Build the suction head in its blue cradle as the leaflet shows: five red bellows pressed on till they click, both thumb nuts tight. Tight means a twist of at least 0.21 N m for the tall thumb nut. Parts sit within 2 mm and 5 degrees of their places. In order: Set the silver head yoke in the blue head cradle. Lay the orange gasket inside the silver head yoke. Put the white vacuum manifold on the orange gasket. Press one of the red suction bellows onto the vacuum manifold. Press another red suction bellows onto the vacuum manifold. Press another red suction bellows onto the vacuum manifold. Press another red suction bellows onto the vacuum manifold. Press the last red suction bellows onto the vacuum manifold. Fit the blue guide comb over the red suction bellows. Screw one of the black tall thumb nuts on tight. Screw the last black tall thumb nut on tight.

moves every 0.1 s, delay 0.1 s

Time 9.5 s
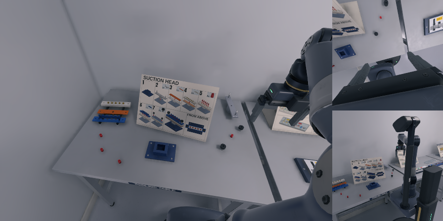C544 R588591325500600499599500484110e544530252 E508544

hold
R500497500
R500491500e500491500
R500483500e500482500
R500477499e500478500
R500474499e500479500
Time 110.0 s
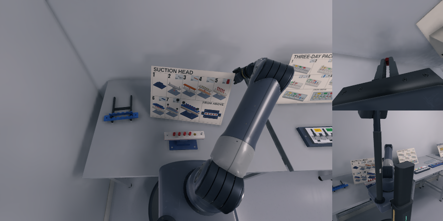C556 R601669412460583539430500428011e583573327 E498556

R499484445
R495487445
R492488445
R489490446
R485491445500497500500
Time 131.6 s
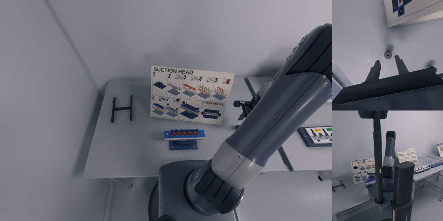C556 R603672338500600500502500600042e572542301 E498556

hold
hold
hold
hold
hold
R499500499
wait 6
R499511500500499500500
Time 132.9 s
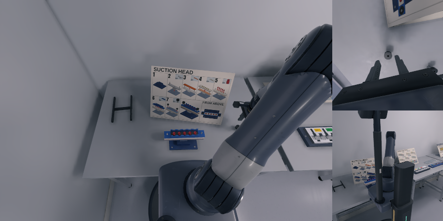C556 R603673338500600500502500600042e572543302 E498556

R499522501500498500500
R500524501500498500500
R500519500500498500500
R500513500
R500507500
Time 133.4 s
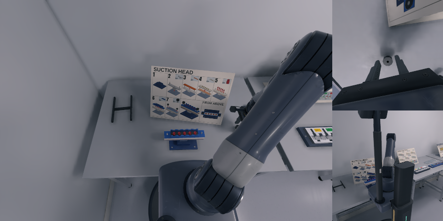C556 R602683338499600500498500600042e577549308 E498556

hold
R500501499
R500500499500500500460
R500500499500500500460
R500499500500500500460
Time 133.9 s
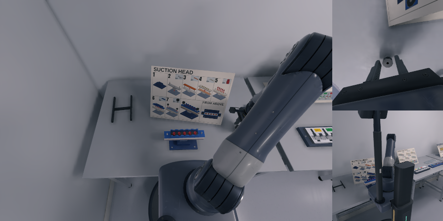C556 R603684338499600500498500600036e577550308 E498556

hold
hold
hold
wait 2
R499494499
R499487499
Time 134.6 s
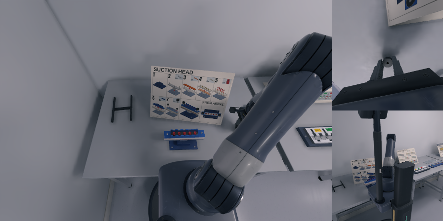C556 R603683338499600500498500600027e577549308 E498556

R498480499500497499500
R496475498500493500500
R486468497500489500500
R475463494500484500500
R463466492500480500500
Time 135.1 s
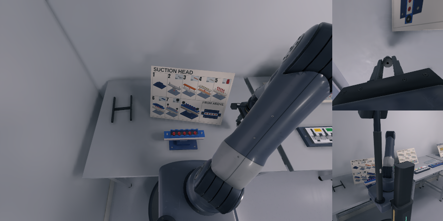C556 R597668337500600500481500598027e567539299 E498556

R456474490500479501500
R452480490500477500500
R450484489500475500500
R449486489499474501500
R448487489499473501500
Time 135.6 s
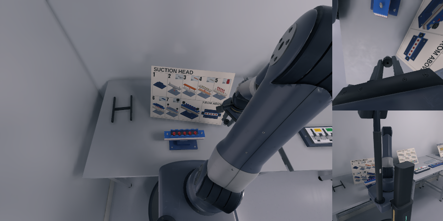C556 R571657332501600500441500580027e549530286 E498556

R449489489500474501500
R449491489500473501500
R448491489500472501500
R449491489500473501500
R448492489500474501500
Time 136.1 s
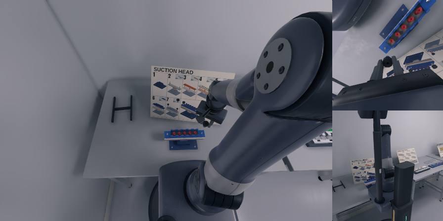C556 R546652328501600500411501546027e540527276 E498556

R448494489500475501500
R448495490500476501500
R448496489499477501500
R449499490499480501500
R453503491500483502500
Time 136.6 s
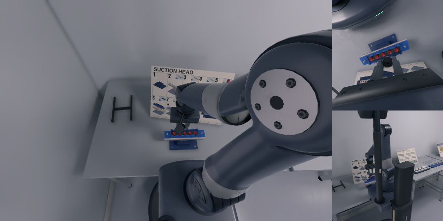C556 R518649322501600500400501502027e536526269 E498556

R464508493500487502500
R478512496500491501500
R490513499499495501500
R496511500
R500507500500500500500
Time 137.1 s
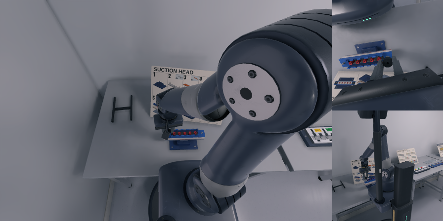C556 R504655319500600500401500483027e529527276 E498556

R501504500
hold
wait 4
R501500500
R502500500
hold
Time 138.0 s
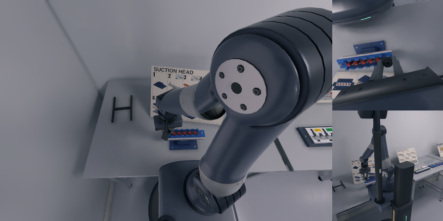C556 R504656320500600500401500483027e529528277 E498556

hold
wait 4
R500500502
R500501504
R500501505
R500501504
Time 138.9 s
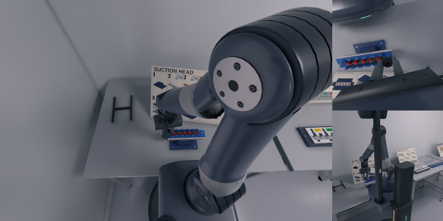C556 R504656321500600500401500483027e528528278 E498556

R500501503
R500501502
R500502501
R500503500
R501504500
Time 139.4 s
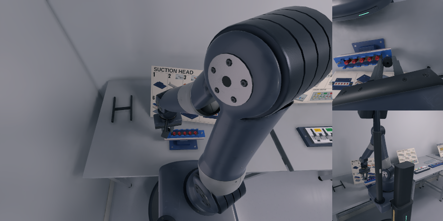C556 R503657322500600500401500483027e527528280 E498556

R501504500
R501505499
R500505500
R501503500
hold
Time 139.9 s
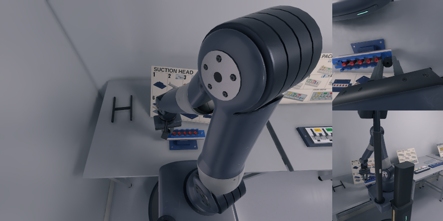C556 R503660322501600500401501483027e526529282 E498556

hold
R500500500500511500500
R500500500500524501500
R501500500500537501500
R501500500500548501500
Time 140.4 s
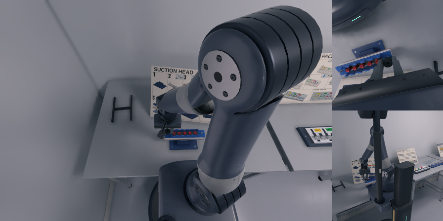C556 R504660322500600500401500516027e526529282 E498556

R500501500500553500500
R500501499500553500500
R501501499500553501500
R501501499500553501500
R501501500500554501500
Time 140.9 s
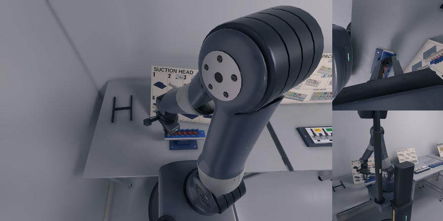C556 R504660322500600500460500592027e526529282 E498556

R501501499500554501500
R501501499500555501500
R501501499499554501500
R501501499499554501500
R501501499500554500500
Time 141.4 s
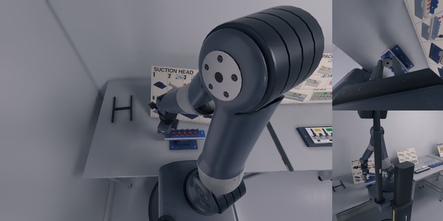C556 R504660322500600500557500582027e526529282 E498556

R501501499500553500500
R501501499499553501500
R501501499499554501500
R500501499500553501500
R500501499500554501500
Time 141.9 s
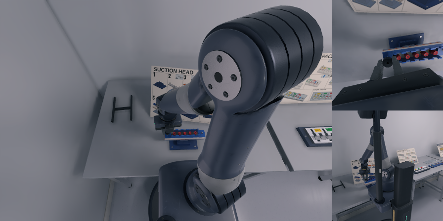C556 R504660322501600500600499496027e526529282 E498556

R500501499500554501500
R500501500500554501500
R500501500500554501500
R500501500500554502500
R501501500500554502500
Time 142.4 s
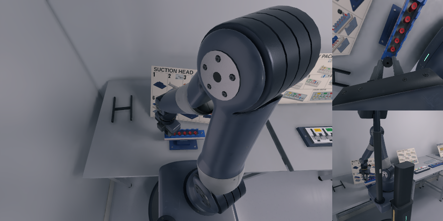C556 R503660322501600500550500413027e526529283 E498556

R501501500500554501500
R500501500500553500500
R500501500500554500500
R501501500500552501500
R501501500500542501500
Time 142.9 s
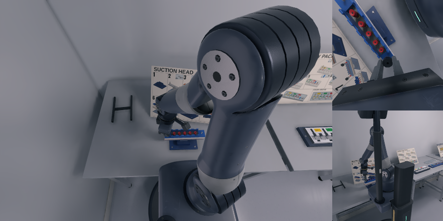C556 R504660322500600500454500411027e526529283 E498556

R501501500500531501500
R500501500500516500500
hold
R501501500500501501500
R501501500500500501500
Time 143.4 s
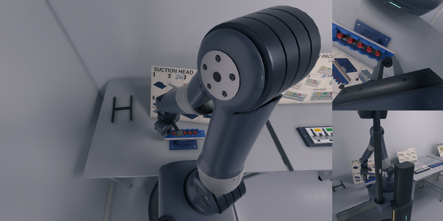C556 R503660322501600500431501428027e526529283 E498556

R501501500500499500510
R500501500500491500508
R500500500500481501500
R501499500500468500500
R501499500500456500500
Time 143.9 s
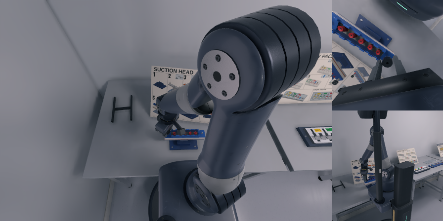C556 R504660322500600500452500412035e526529283 E498556

R501500500500449500500
R501500499500447500500
R501499499500448500500
R500499500500449500500
R500499500500448500500
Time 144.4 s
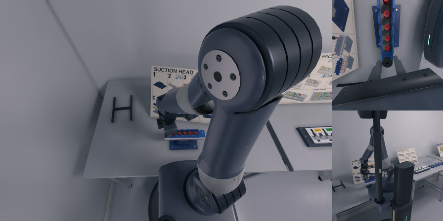C556 R504660322500600500536500407035e526529283 E498556

R501500500500447500500
R501500500501449500500
R501499500501448500500
R501499499500447500500
R501499499500447500500
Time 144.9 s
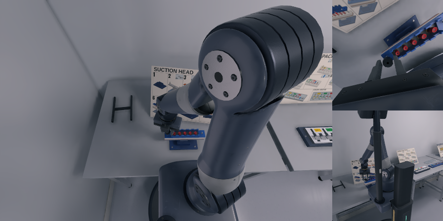C556 R504660322500600500599500489035e526529282 E498556

R501500500500448500500
R501500500500449499500
R501499500500448499500
R500499500500448500500
R500499500500448500500
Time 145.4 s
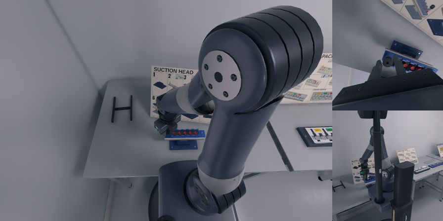C556 R504660322500600500572500569035e526529282 E498556

R501499500501448500500
R501499500501448500500
R501500499500449500500
R500500500500448500500
R501499500500448500500
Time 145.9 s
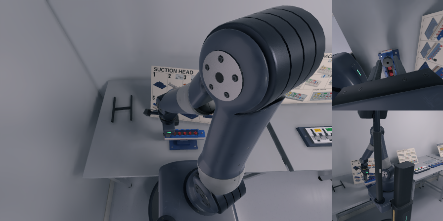C556 R503659322500600500473500596035e526529282 E498556

R501499500500447500500
R501499500500448500500
R501500500501448500500
R501500500501449500500
R501499499500456500500
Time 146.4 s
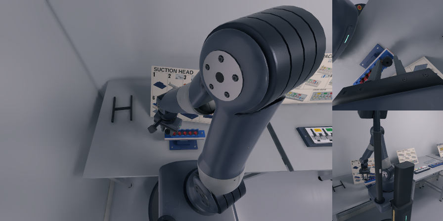C556 R504659322500600500408500539035e526529282 E498556

R500499499500467500482
R500499500500488500500
R501500500500511500500
R501500500500531500500
R501500500500545500500
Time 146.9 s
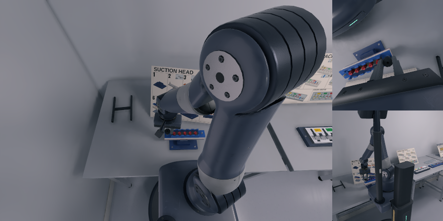C556 R504659322500600500403500525027e526529282 E498556

R501500500500550500500
R501500500500552500500
R501500500500552500500
R501500499499553500500
R501500499499552500500
